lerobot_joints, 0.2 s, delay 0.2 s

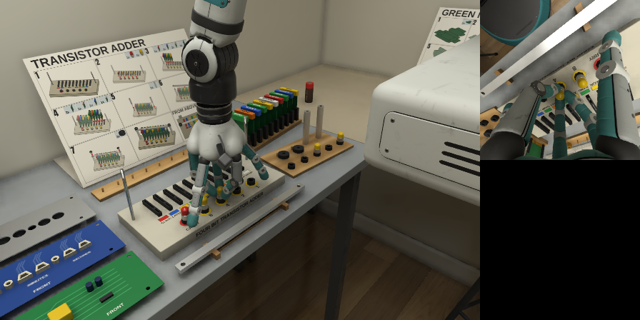R joints -19 44 119 1 17 15, 470 143 52, 0 0 -100, 100 6 0, 9, tips 0 -11 146, 97 -32 142, 7 11 146, -8 11 146, -93 -30 144. Torso joints 783. Base. Camera 29 490 441, 64 -58 -50, -69 -72 -4
{"j1.pos": -19.0, "j2.pos": 43.8, "j3.pos": 118.6, "j4.pos": 0.7, "j5.pos": 17.4, "j6.pos": 14.9, "grip.pos": 6, "thumb_x.pos": 0.0, "thumb_y.pos": -11.1, "thumb_z.pos": 146.3, "index_x.pos": 97.3, "index_y.pos": -31.9, "index_z.pos": 141.7, "middle_x.pos": 7.3, "middle_y.pos": 10.6, "middle_z.pos": 146.3, "ring_x.pos": -8.2, "ring_y.pos": 10.8, "ring_z.pos": 146.4, "little_x.pos": -93.1, "little_y.pos": -29.9, "little_z.pos": 143.7, "t1.pos": 782.6, "forward.pos": 0.0, "left.pos": 0.0, "turn_left.pos": 0.0}

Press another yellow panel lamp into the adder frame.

{"j1.pos": -19.0, "j2.pos": 45.0, "j3.pos": 117.9, "j4.pos": 0.8, "j5.pos": 16.9, "j6.pos": 14.9, "grip.pos": 0, "thumb_x.pos": 0.0, "thumb_y.pos": 8.9, "thumb_z.pos": 133.3, "index_x.pos": 99.3, "index_y.pos": -32.6, "index_z.pos": 140.3, "middle_x.pos": -3.1, "middle_y.pos": -4.3, "middle_z.pos": 134.8, "ring_x.pos": 2.8, "ring_y.pos": -5.9, "ring_z.pos": 133.6, "little_x.pos": -89.0, "little_y.pos": -29.3, "little_z.pos": 145.4, "t1.pos": 782.2, "forward.pos": -0.1, "left.pos": 0.0, "turn_left.pos": 0.0}
